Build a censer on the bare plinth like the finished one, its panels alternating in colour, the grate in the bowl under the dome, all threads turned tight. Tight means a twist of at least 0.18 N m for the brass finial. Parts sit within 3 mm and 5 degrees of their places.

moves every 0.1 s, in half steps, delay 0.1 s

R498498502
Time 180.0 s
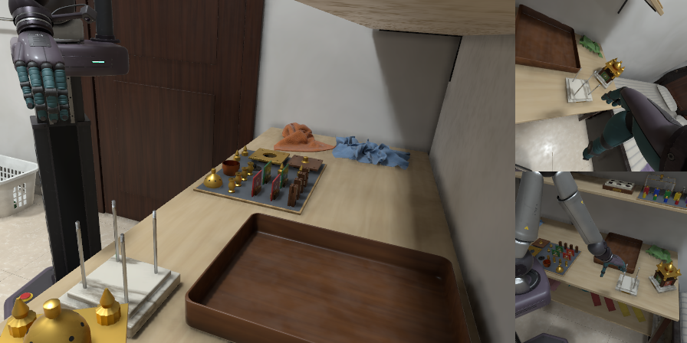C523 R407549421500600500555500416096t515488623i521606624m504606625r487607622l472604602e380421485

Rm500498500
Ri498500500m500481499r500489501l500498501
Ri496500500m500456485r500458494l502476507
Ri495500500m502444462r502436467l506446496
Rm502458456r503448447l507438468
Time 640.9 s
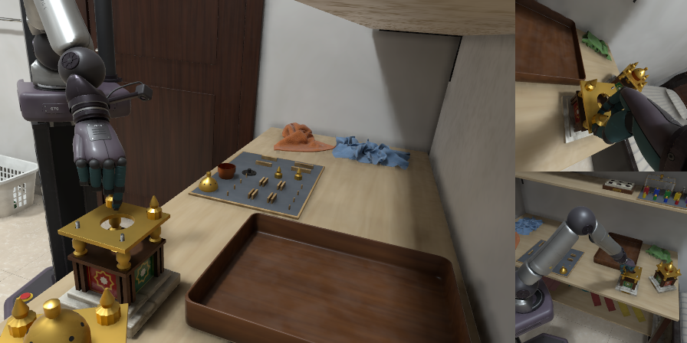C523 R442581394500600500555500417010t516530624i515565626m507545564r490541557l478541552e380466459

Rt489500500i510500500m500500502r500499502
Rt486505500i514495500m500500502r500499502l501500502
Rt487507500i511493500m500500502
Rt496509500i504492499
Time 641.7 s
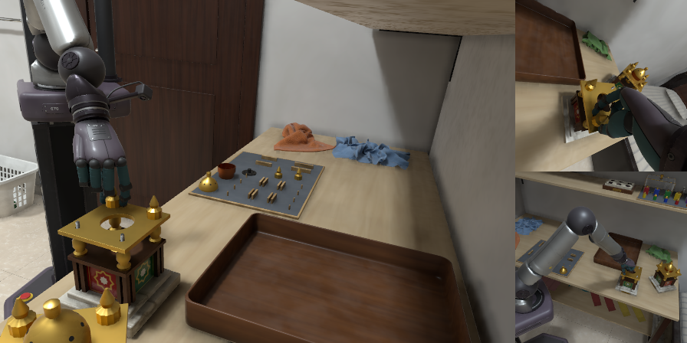C523 R442581394500600500555500417001t502536624i528559625m507545568r490540561l478541555e380466459

Ri495491497
Rt511508498i495491497m500500501r500500501
Rt512509497i494491496
Rt512510497i494491496l501500501
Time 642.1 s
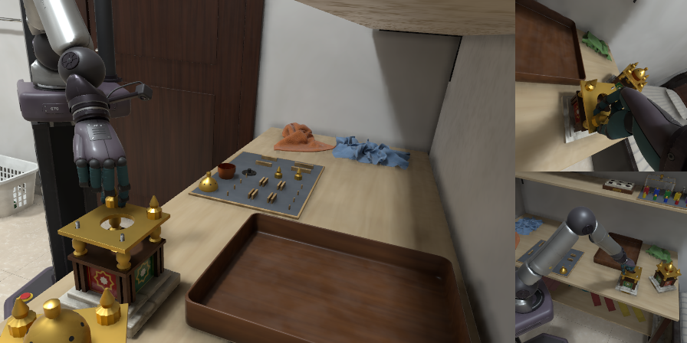C523 R442581394500600500555500417004t504533625i525561626m507545569r490540562l478541556e380466459

Rt513511496i495490496
Ri496489496
Rt510513496i497488496
Rt504500500i496500500
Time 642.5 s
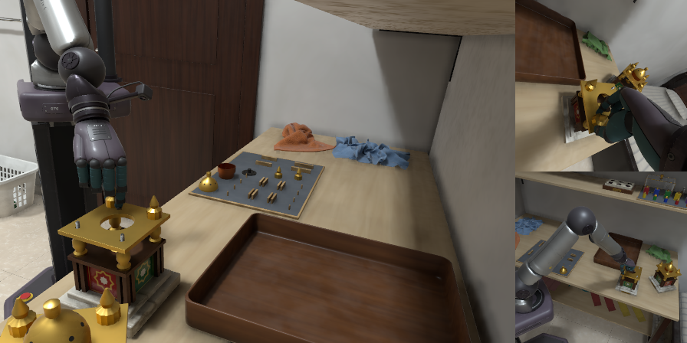C523 R442581394500600500555500417009t511530625i519564626m507545570r490540563l479541556e380466459

Rt503497500i498503500
Rt501496500i499504500
Rt498497500i503503500
Rt491499500i508500500
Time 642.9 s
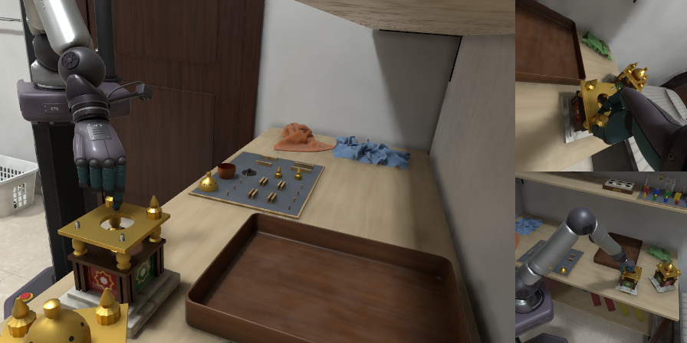C523 R442581395500600500555500417013t515528625i515567626m507545570r490540563l479541556e380466459

Rt487504500i513496500
Rt486507500i513493500
Rt493508499i508493499
Rt501510499i500491498
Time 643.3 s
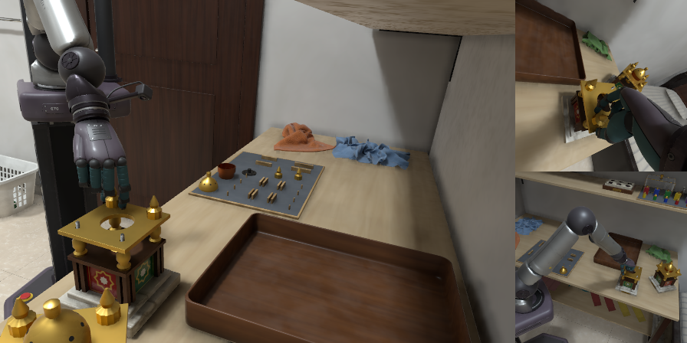C523 R442581395500600500555500417011t503529625i528565626m507545570r490540563l479541556e380466459

Rt508512498i494488497
Rt510512499i493488497
Rt511508500i495491498
Rt511508499i495492497
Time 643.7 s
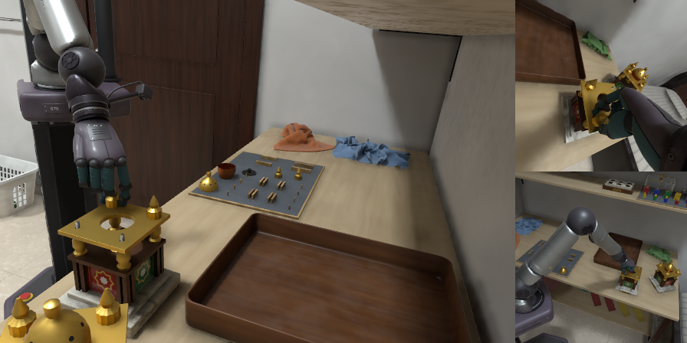C523 R442581395500600500555500417001t502536625i527559626m507545570r490540563l479541556e380466459

Rt512508498i495492496
Rt512508497i494491496
Rt512509497i494491496
Rt512510496i494490496
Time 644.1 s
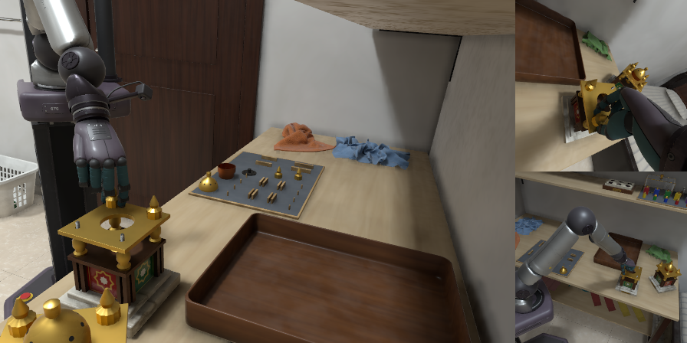C523 R442581394500600500555500417005t505533624i524561626m507545570r490540563l479541556e380466459

Rt512512496i495489496
Rt511513496i496488496
hold
Rt503499500i498502500
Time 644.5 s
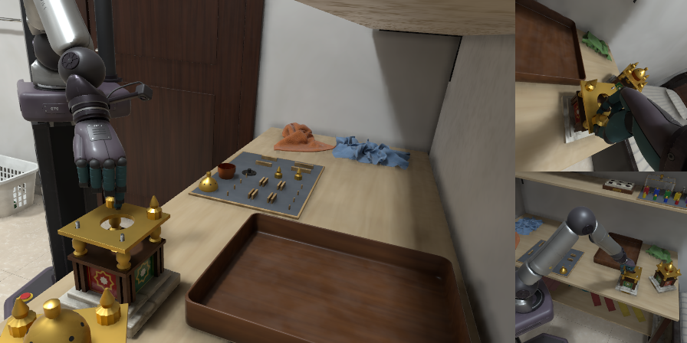C523 R442581394500600500555500417009t513530625i516564626m507545570r490540563l479541556e380466459

Rt501496500i499504500
Rt499496500i501504500
Rt494498500i506502500
Rt488502500i511498500
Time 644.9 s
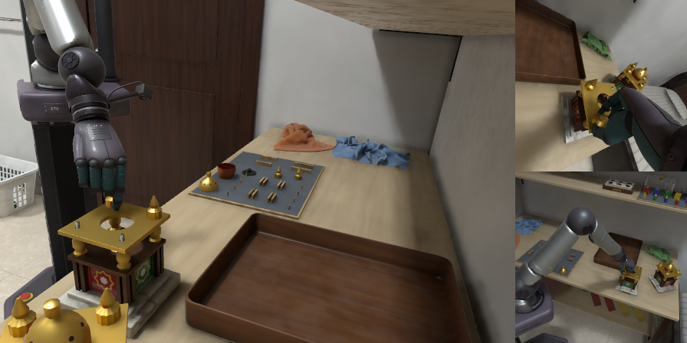C523 R442581395500600500555500417015t515527625i515568626m507545570r490540563l479541556e380466459

Rt486506500i514494500
Rt490508500i510493500
Rt498509499i503492499
Rt506511499i496489498
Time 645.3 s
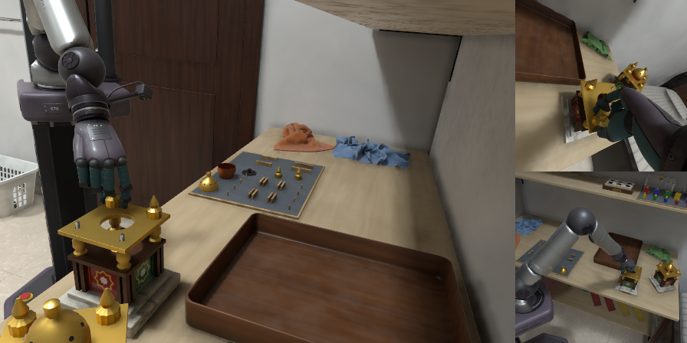C523 R442581395500600500555500417008t501531625i529563626m507545570r490540563l479541556e380466459

Rt510512498i493487496
Rt511508499i495490497
Ri495491497
Rt511508499i495491497
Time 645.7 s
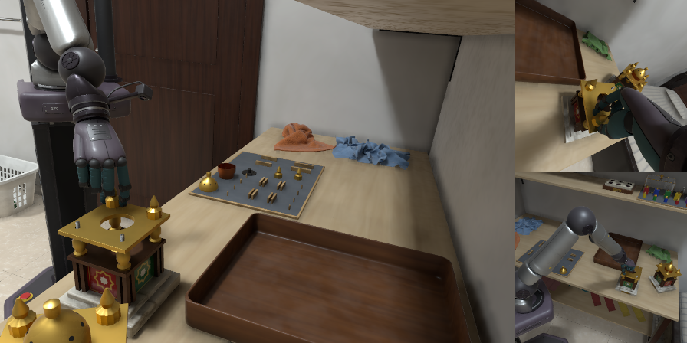C523 R442581394500600500555500417002t503535624i527559626m507545570r490540563l479541556e380466459

Rt511508498i494491496
Rt512509497i494491496
Rt513510497i494490496
Rt513511496i495489496
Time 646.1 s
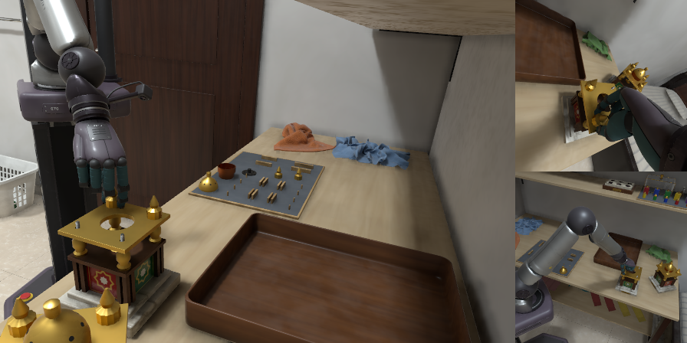C523 R442581394500600500555500417006t506532624i523562626m507545570r490540563l479541556e380466459

Ri495488496
Rt510513496
Rt504500500i497501500
Rt501497500i499503500
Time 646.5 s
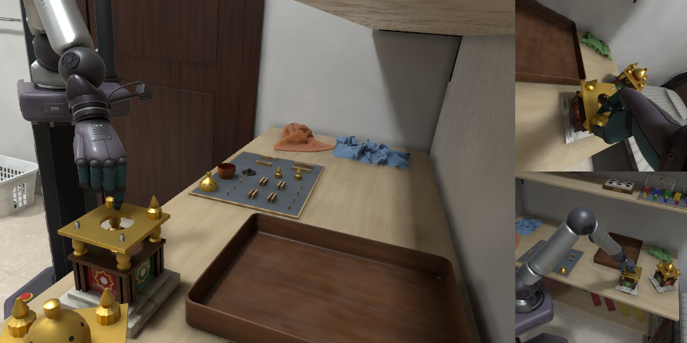C523 R442581394500600500555500417010t515530625i515564626m507545570r490540563l479541556e380466459

Rt499496500i500504500
Rt496497500i504502500
Rt490500500i509500500
Rt486505500i513496500
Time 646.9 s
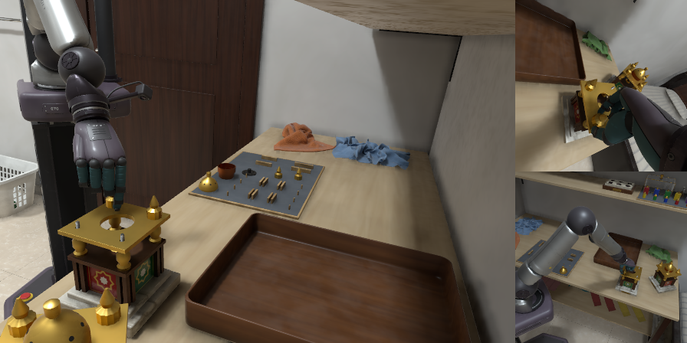C523 R442581394500600500555500417015t513526625i517568626m507545570r490540563l479541556e380466459

Rt487507500i512494500
Rt494509499i506492499
Rt503511499i499490498
Rt509513498i494487496
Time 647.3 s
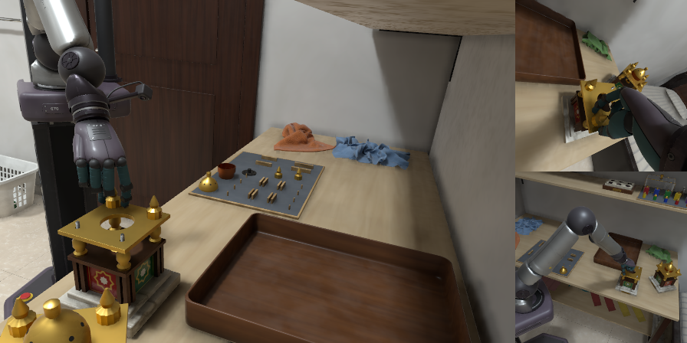C523 R442581394500600500555500417002t500535624i530559625m507545570r490540563l479541556e380466459

Rt512509499i494490497
Rt511508499
Rt511508499i494492497
Rt511509498
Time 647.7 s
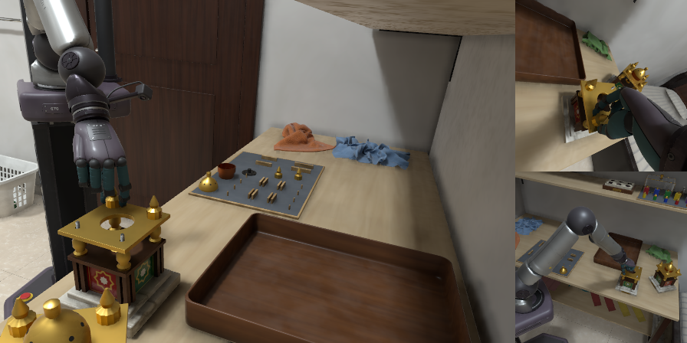C523 R442581395500600500555500417003t503534625i527559626m507545570r490540563l479541556e380466459

Rt512509497i494491496
Ri494490496
Rt511511496i494490496
Rt510512496i495489496
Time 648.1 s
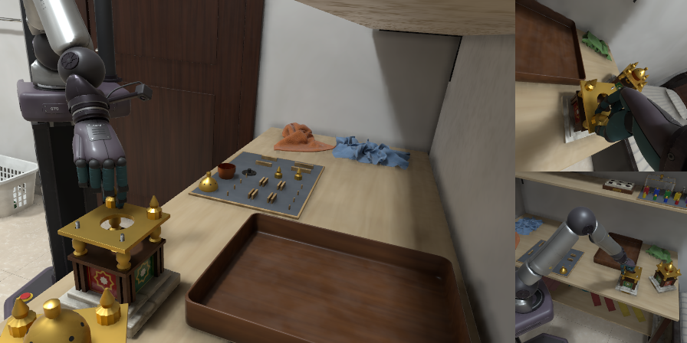C523 R442581394500600500555500417008t509531625i521563626m507545570r490540563l479541556e380466459

Rt509513496
Rt503500500i497500500
Rt502498500i499503500
Rt501495500i500505500
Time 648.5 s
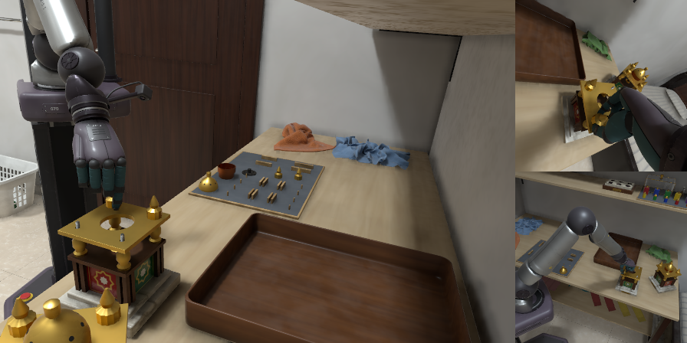C523 R442581394500600500555500417011t515529625i515565626m507545570r490540563l479541556e380466459

Rt499497500i502503500
Rt493499500i507501500
Rt487503500i511497500
Rt486506500i513494500
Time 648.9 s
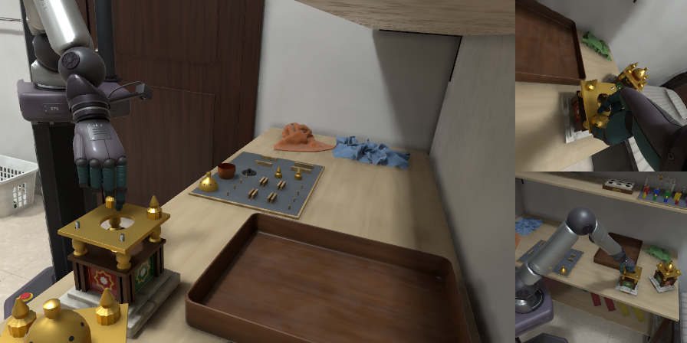C523 R442581395500600500555500417015t511526625i520568626m507545570r490540563l479541556e380466459

Rt491508500i509493500
Rt499510499i501491499
Rt507512498i495488497
Rt510513498i493487496
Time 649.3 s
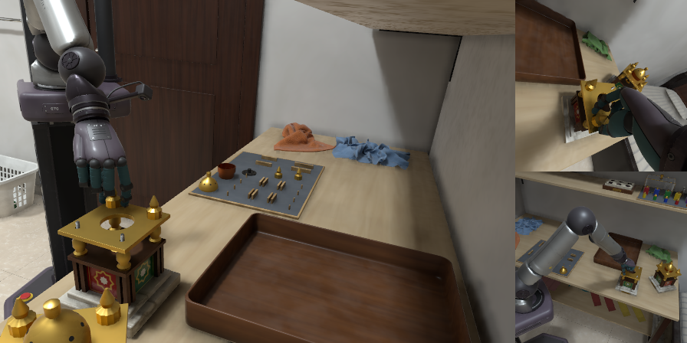C523 R442581395500600500555500417001t501536625i528558625m507545570r490540563l479541556e380466459

Rt511508499i495491497
Rt511507499i495492497
Rt511507498i495492497
Rt511508498i494492497
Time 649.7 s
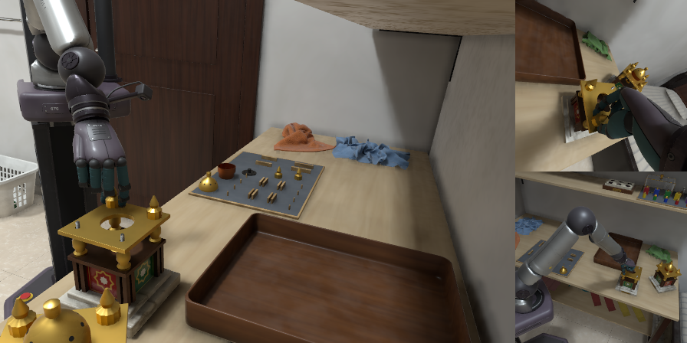C523 R442581394500600500555500417003t504535625i526559626m507545570r490540563l479541556e380466459

Rt511509497
Rt512510497i495490496
Rt511512496i495490496
Rt510512496
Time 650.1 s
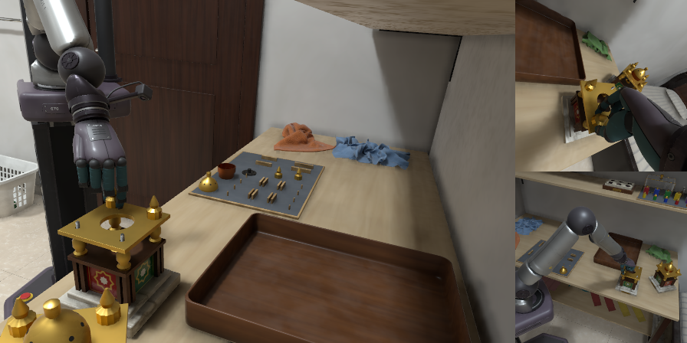C523 R442581394500600500555500417007t509531625i521562626m507545570r490540563l479541556e380466459

Rt509513496
Rt503499500i497502500
Rt502496500i498505500
Rt500495500i499505500
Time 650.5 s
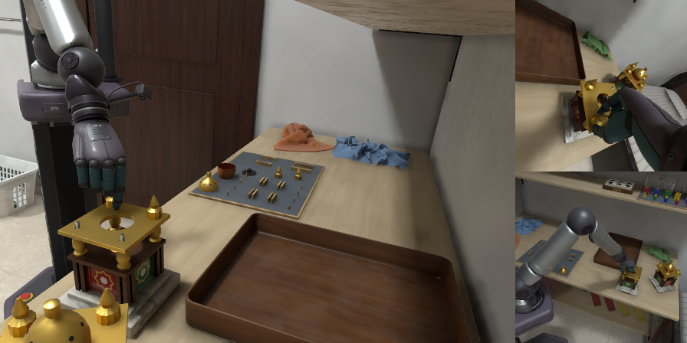C523 R442581394500600500555500417010t515529625i516565626m507545570r490540563l479541556e380466459

Rt496497500i505502500
Rt489501500i510499500
Rt486505500i514495500
Rt488507500i512493500
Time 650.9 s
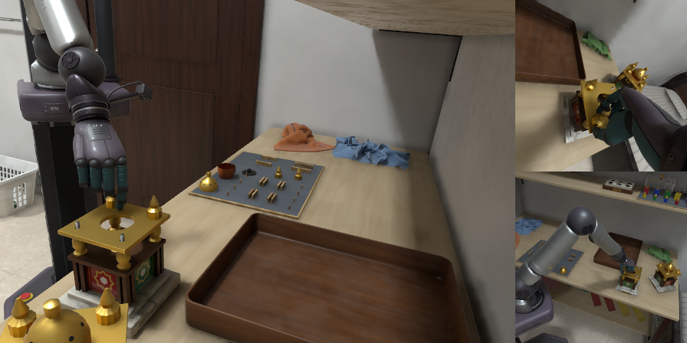C523 R442581395500600500555500417014t508527625i522568626m507545570r490540563l479541556e380466459

Rt496509499i505492499
Rt504511499i497489498
Rt510513498i493487496
Rt511508499i494491497
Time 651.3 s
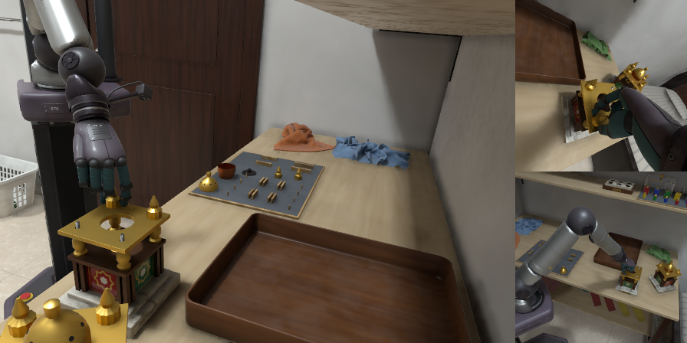C523 R442581394500600500555500417000t502536624i528558625m507545570r490540563l479541556e380466459

hold
Rt511507499i495492497
Rt511508498i494492497
Rt512509497
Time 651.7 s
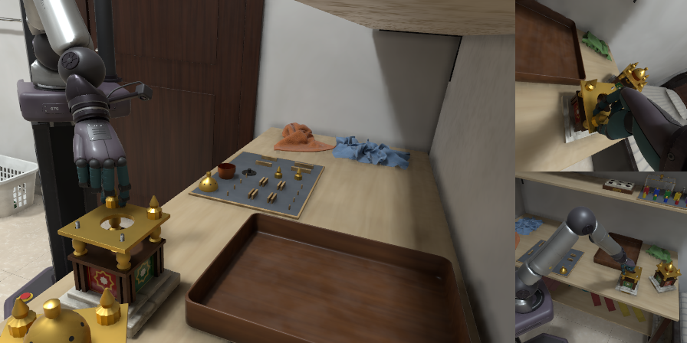C523 R442581394500600500555500417003t504534625i526559626m507545570r490540563l479541556e380466459

Rt512510497i494491496
Rt512511496i495490496
Rt511512496i495489496
Rt510513496
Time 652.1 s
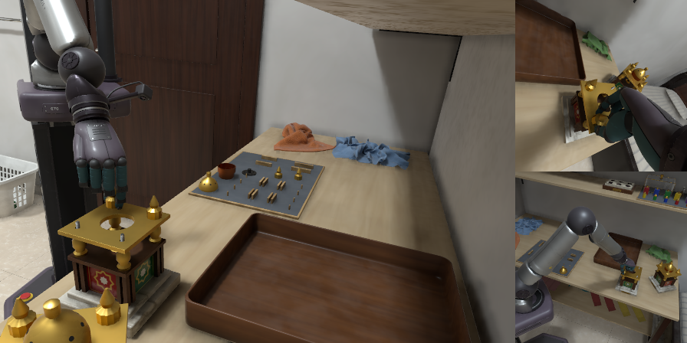C523 R442581394500600500555500417009t511531624i518564626m507545570r490540563l479541556e380466459

Rt504500500i497501500
Rt502497500i498503500
Rt501496500i499504500
Rt498497500i502503500
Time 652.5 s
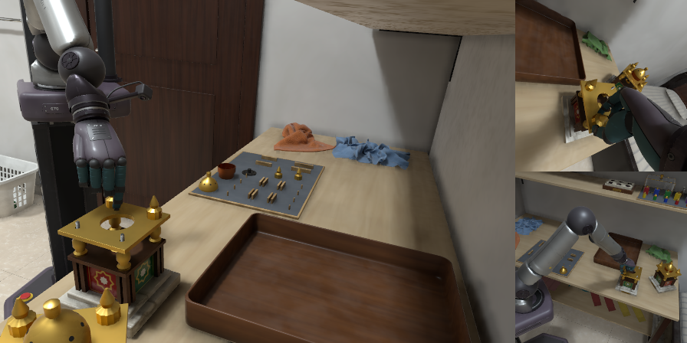C523 R442581395500600500555500417012t515528625i515566626m507545570r490540563l479541556e380466459

Rt492499500i508500500
Rt487504500i513497500
Rt486507500i513494500
Rt492508499i507493499
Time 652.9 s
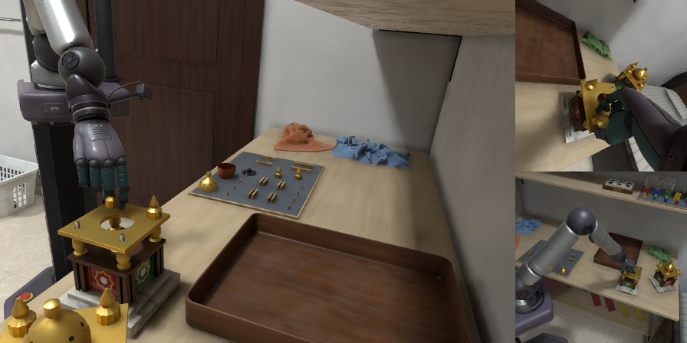C523 R442581395500600500555500417013t505528625i525566626m507545570r490540563l479541556e380466459

Rt501510499i500490498
Rt509512498i495488497
Rt510512499i493487497
Rt511508500i495491498
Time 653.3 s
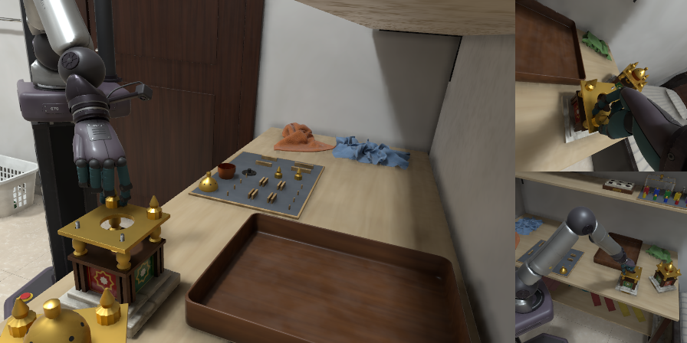C523 R442581394500600500555500417001t502536624i528558625m507545570r490540563l479541556e380466459

Rt511507499i495491497
R498500500t512508498i495492496
Rt512508497i494492496
Rt512509497i494491496
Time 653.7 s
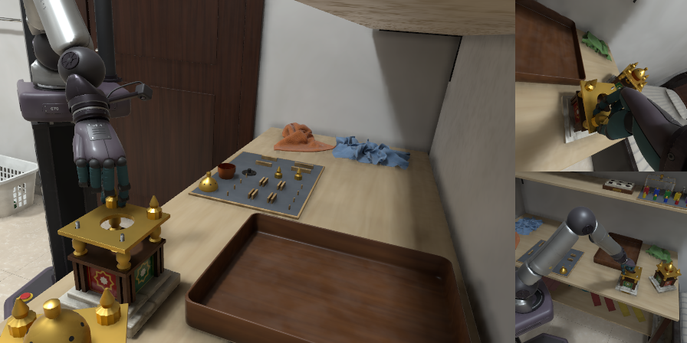C523 R442581394500600500555500417004t504534625i525560626m507545570r490540563l479541556e380466459

Rt512511496i494490496
Rt512512496i495489496
Rt511513496i496488496
hold
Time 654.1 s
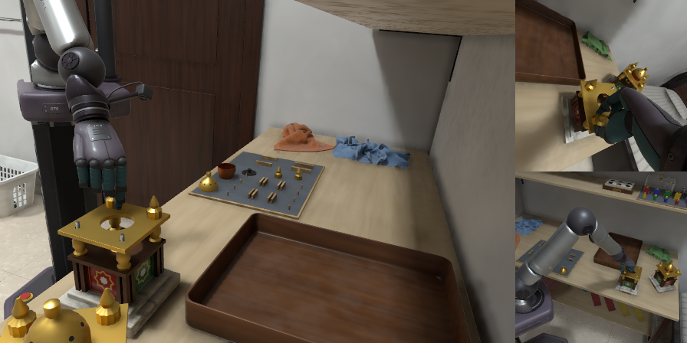C523 R442581394500600500555500417009t512530625i517564626m507545570r490540563l479541556e380466459

Rt503499500i498502500
Rt501496500i499505500
Rt500496500i501505500
Rt495498500i506502500
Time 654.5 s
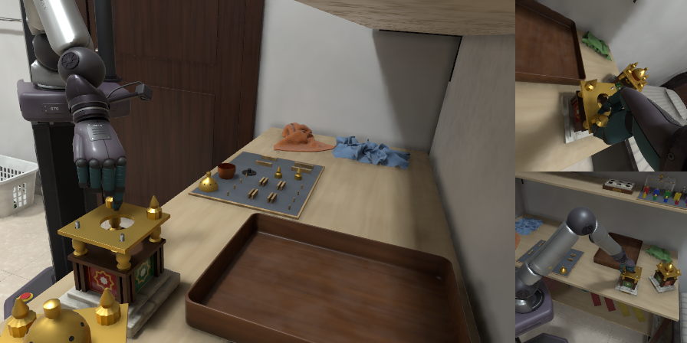C523 R442581394500600500555500417015t515527625i515568626m507545570r490540563l479541556e380466459

Rt489502500i511498500
Rt485506500i513494500
Rt489508500i510493500
Rt497509499i503492499
